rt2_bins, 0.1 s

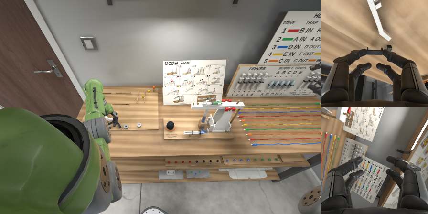R 702 -236 480, 71 61 -36, 4 48 88, 55, tips 18 -35 146, 18 36 146, -18 37 147, -18 -37 147. L 388 531 57, -11 -23 -97, 90 -44 0, 33, tips 19 24 146, 18 -24 146, -18 -15 144, -18 13 144. Base. Head 29 49. Camera 104 38 772, 58 32 -75, 48 -88 0

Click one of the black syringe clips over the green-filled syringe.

0 128 135 120 106 114 129 185 128 132 128 128 125 128 128 125 128 128 131 128 139 114 139 129 124 109 220 128 126 127 128 132 126 128 132 127 128 124 127 128 128 128 128 128
